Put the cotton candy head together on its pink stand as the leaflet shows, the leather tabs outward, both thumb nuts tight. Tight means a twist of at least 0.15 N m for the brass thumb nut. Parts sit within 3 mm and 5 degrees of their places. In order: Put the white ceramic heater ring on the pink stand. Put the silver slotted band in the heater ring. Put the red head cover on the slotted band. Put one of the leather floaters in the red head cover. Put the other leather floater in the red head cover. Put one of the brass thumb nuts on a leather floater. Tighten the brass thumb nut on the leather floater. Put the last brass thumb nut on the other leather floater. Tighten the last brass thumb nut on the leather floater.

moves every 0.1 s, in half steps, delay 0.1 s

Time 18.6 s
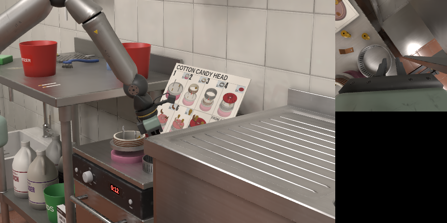C515 R498650669537593504512500401024e425522664

R498542500
R498524500
R500508500
R500500500500498500500
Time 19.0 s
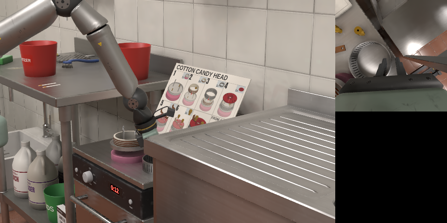C515 R498657669537593504512500401024e428526664

R500500500
hold
R500500500500500500476
hold
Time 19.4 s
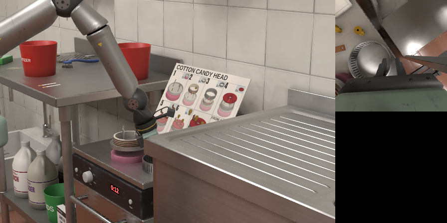C515 R498657669537593505512500401024e428526663

hold
hold
R498496500
R498474502
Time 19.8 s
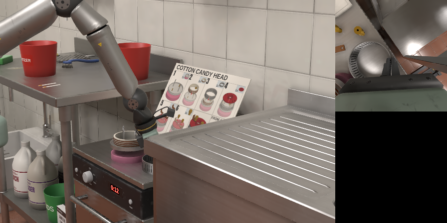C515 R498657669537593505512500401002e428526664

R500446502
R498422502
R495410503
R485414514
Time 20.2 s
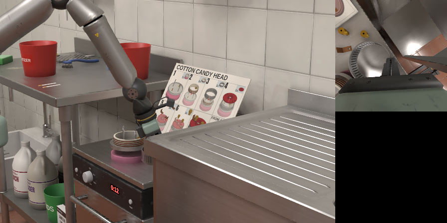C515 R498644669537593504512500401002e420515665

R475426526
R464442539
R451456548
R439470559
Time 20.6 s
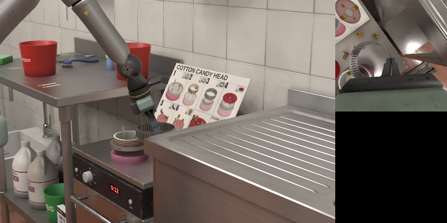C515 R491629676537593504512500401002e410504672

R431480569
R428488572
R433494566
R449510548
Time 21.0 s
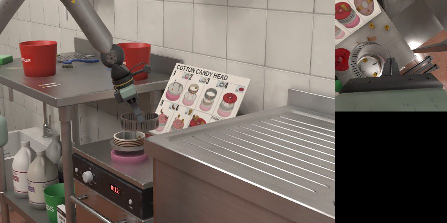C515 R476625690537593504512500401002e399498683

R468528532
R483540516
R492540508
R498524502
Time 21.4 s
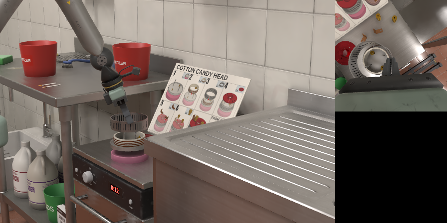C515 R470632697537593504512500401002e402501687

R500506500
hold
hold
hold
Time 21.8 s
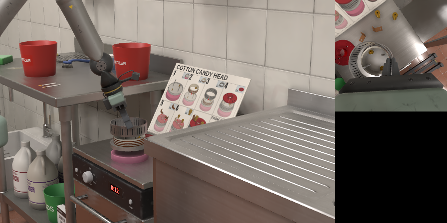C515 R470634697537593504512500401002e403501687

R500520500502500500500
R502538500504500499500
R502540500
R500530500502500498500
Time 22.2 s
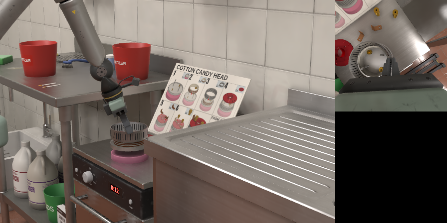C515 R470640696537593506512501401002e408505686

R500522502
R500518500
R500510500
hold
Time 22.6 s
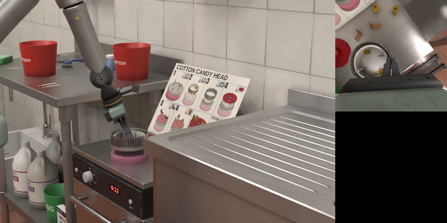C515 R470644697538592506512501401002e411508686

hold
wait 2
R500502500500500502511
hold
hold
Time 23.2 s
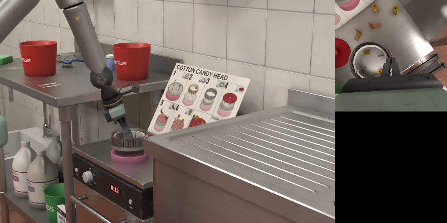C515 R470644697537593506512501401013e411508686

hold
hold
hold
R500474500
R501448504
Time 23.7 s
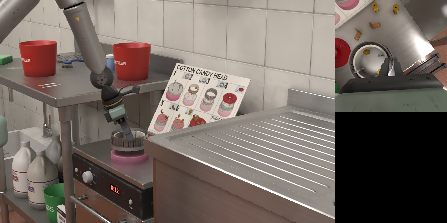C515 R470642697537593506512501401013e409506686

R500442518500496500500
R502454538500492500500
R505478567500488500500
R506500589500484500500
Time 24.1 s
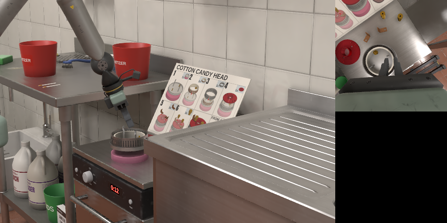C515 R471633705537592508518501402013e402502690

R508514601498482500500
R509518603498480500540
R507518605500480500540
R507518603500480500537
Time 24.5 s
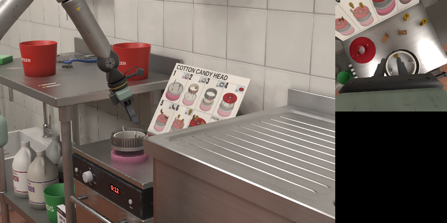C515 R473636728535593513532501405053e404507702

R505518603500480500500
R507518603500480498500
R508520599500482498500
R506524593500484500500
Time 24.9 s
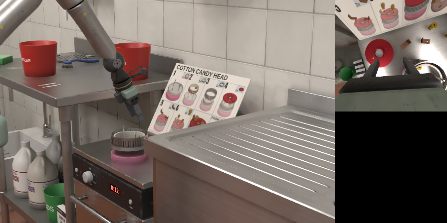C515 R474640750534593517546500411068e405515713

R505532569500486500500
R502540545502490500500
R501544522
R502542508
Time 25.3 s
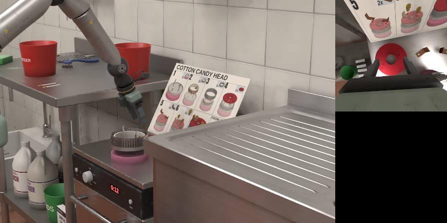C515 R475649761532593520552500415068e408524719

R500526502
hold
hold
hold
hold
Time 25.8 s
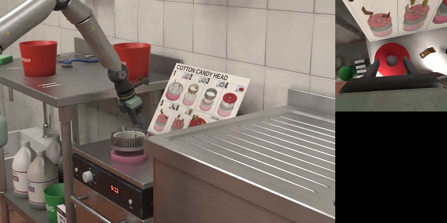C515 R475652762532593520552500415068e410526720

R497522497500506500500
R497544495500512500500
R496550499500510500500
R498542500500506498500
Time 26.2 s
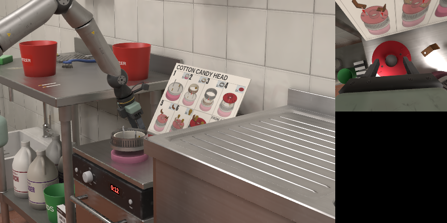C515 R474660761533593518547500412068e410531724

R500524498
R500508500
hold
hold
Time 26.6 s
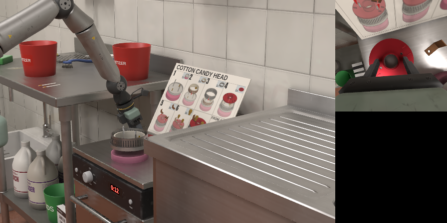C515 R475663761534592517546500411068e411534725

R500500500500500500467
hold
hold
hold
R500496500
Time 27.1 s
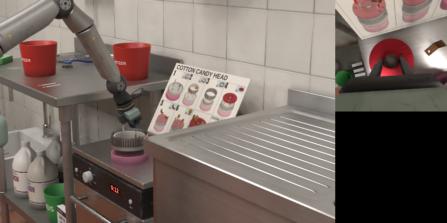C515 R475663761534592517546500411047e411534725

R500474500
R500446500
R499424494
R496416484500504500500
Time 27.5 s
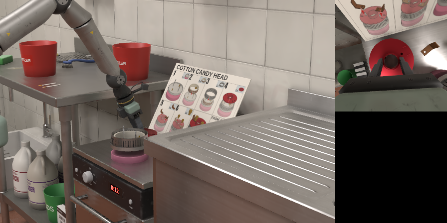C515 R474653760534592517546500411047e407526723

R496420466500508500500
R495432450500510502500
R493448432498512502500
R490458420498516500500
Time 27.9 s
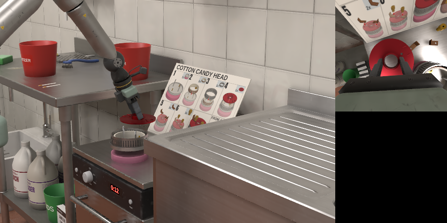C515 R473638750534593515539500408047e401513715

R488466408500520500500
R488472400500520500500
R489474396500520500500
R487476398500520500500
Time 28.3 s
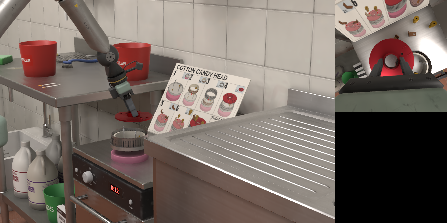C515 R470631728537593510525500403047e397504706

R488484410500518500500
R492496428500516498500
R496516454
R498528480500504500500
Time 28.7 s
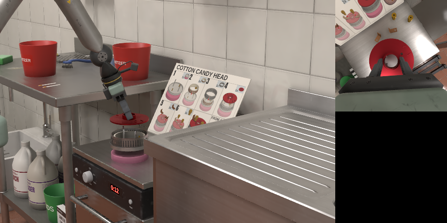C515 R468630713538592506514500401047e397501699

R499522494
hold
hold
hold
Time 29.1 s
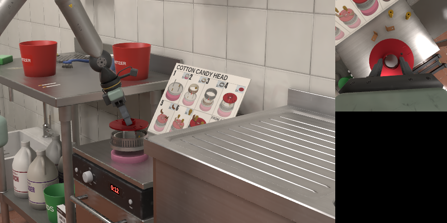C515 R468633712538592505513500401047e399502699

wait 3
R500510502
R500520502
R500522502
R500520500
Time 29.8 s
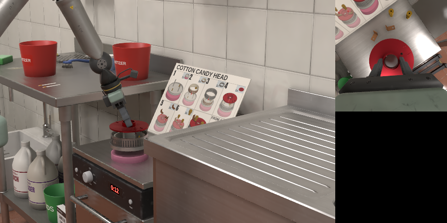C515 R468636712538592505513500401047e401504700

R500520500
R500518500
R500510500
R500502500
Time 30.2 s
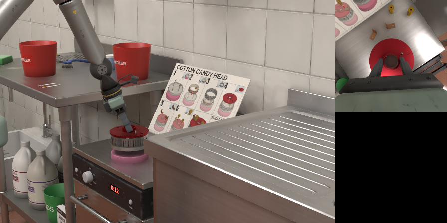C515 R468640712538592505513500401047e404507701

hold
hold
R500500500498500500510
hold
hold
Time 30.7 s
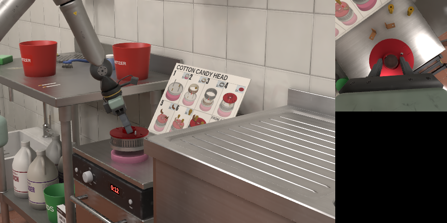C515 R468641712538592505513500401057e403507702

hold
hold
hold
R502478502
R511460504498500500500
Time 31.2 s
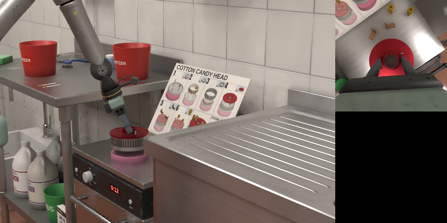C515 R469639712538592505513499401057e402506701

R540476516489496507500
R574506528482492512460
R590520535476490513500
R591520533476490513500
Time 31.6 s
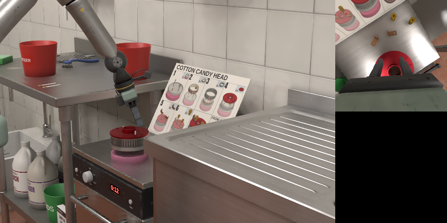C515 R482638717531595495519489402018e405514711

R592522535476490513500
R589528529478490513500
R566534522486494509500
R545542508491496506500
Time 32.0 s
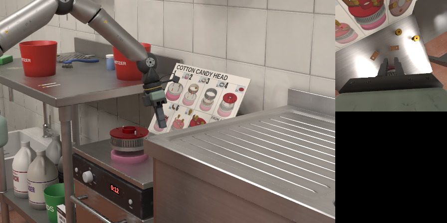C515 R500644724522596482527477406017e416534718

R526544498
R513542493498498500500
R503524495
hold
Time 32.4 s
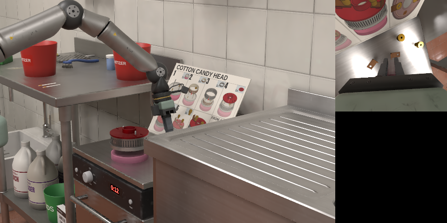C515 R504652723520596480528475408017e420542719

R500500500
hold
hold
R503524493500502500500
R506548488
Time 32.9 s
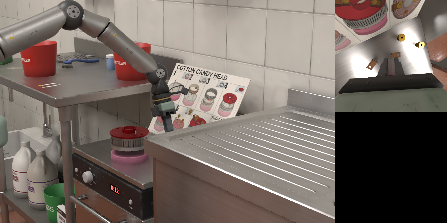C515 R504654722520596480528475407017e421544719

R506554488
R504542491
R501524494
hold
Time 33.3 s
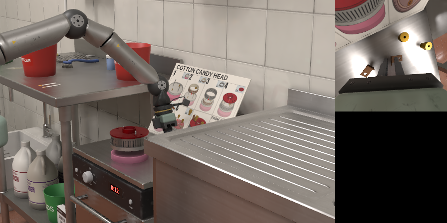C515 R505663720520596480528475407017e424550718

R500500500
hold
R500500500500500500482
hold
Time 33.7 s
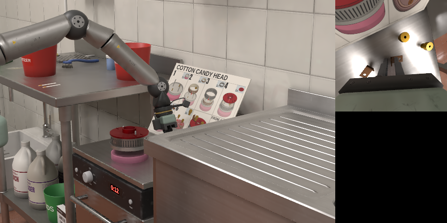C515 R505663720520596480528475407002e424550718

hold
hold
R500494500
R500470500e491482504
R498442500
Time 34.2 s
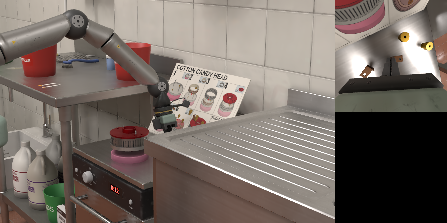C515 R505662720520596480528475407002e423548719

R490420502500498500500
R480412500500496500500
R460420503500492500500
R440434507500486502500
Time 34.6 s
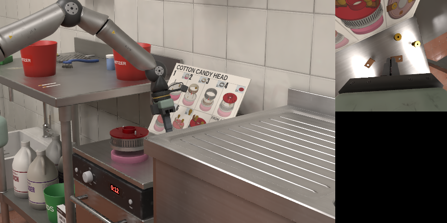C515 R502644720521596481530475408002e416533718

R420450510498482502500
R404462511498478500500
R396468511500476500500
R394472510500476502500
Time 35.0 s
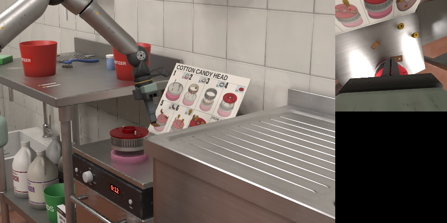C515 R483634723524596484543475413002e401515717

R394474511498478502500
R402478512498478500500
R430494508500484500500
R462510504500492500500
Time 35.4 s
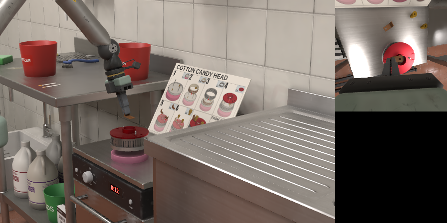C515 R461629725526596488558475422002e388504715

R484512504
hold
hold
hold
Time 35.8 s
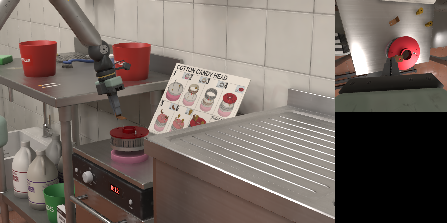C515 R458630726527596489559475423002e387504716

hold
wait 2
R500518500500498502500
R500534500500496502500
R502534500
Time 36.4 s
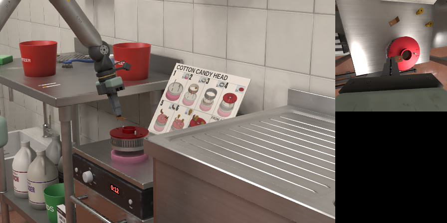C515 R458633726526596489560475424002e390506717

R500524500
R500520500
R500520500
R500512500
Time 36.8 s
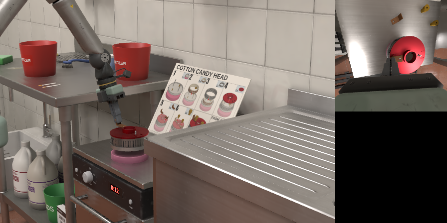C515 R458639726526596489561475424002e392509719

R500504500
hold
hold
hold
R500500500500500500511
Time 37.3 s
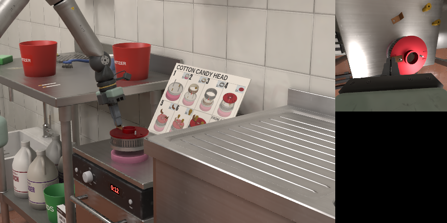C515 R458640726526596489561475424002e392509719

hold
hold
hold
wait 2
R497476505
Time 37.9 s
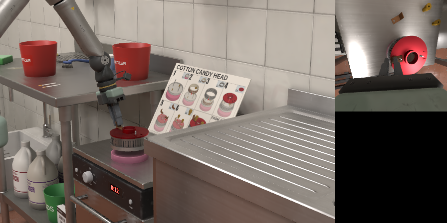C515 R458640726526596489561475424013e392509719

R498456511500498502500
R521464512506492507500
R550488511509486514500
R576510510513482522500
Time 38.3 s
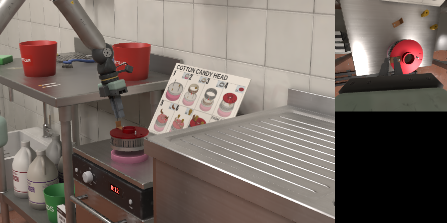C515 R463633728521598494566481427013e396507711

R588524509516478525505
R594532508518476525500
R594534510519476522500
R595532512521476522500
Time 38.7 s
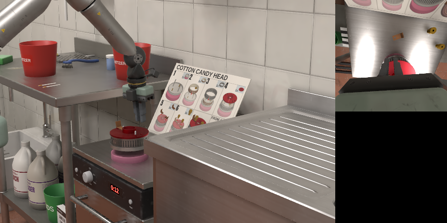C515 R482639730503600508579503439013e419521698

R594532510523476521500
R582536508520480518500
R563540508518484514500
R534540507510490508500
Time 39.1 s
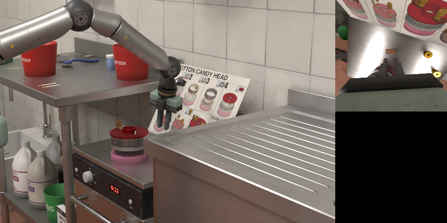C515 R500647732486597522586523454018e435546690

R511538504505496503500
R499524504
hold
hold
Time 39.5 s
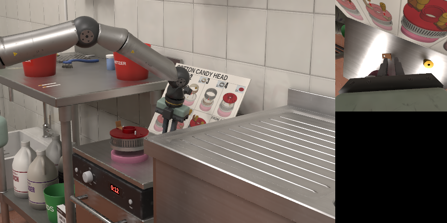C515 R501652733484596524586525456018e437553690

hold
hold
R495524503
R487546507
R485552507500498500500
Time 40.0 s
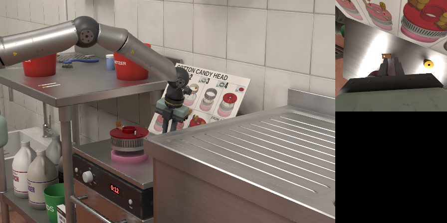C515 R500656733484596524586525456018e437555690

R489542505
R494526501
hold
hold
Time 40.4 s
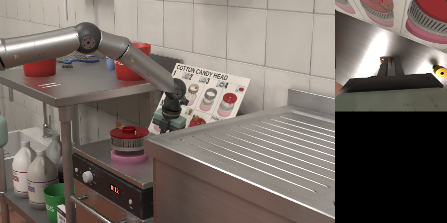C515 R498663734484596524586525456018e437558691

hold
R500500500500500500482
hold
hold
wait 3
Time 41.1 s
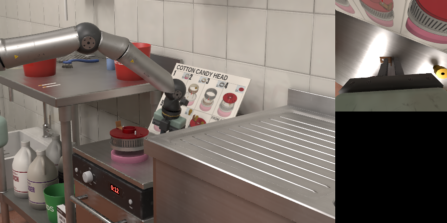C515 R498663734484596524586525456002e437558691

hold
hold
R500484500
R500460500
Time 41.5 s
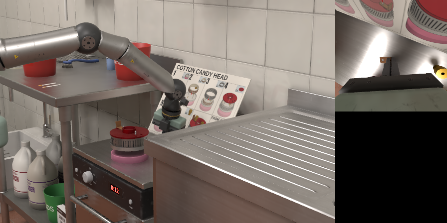C515 R498662734484596524586525457002e437557691

R499436496500502500500
R496420491500504500500
R487418480500508500500
R480426466500512502500
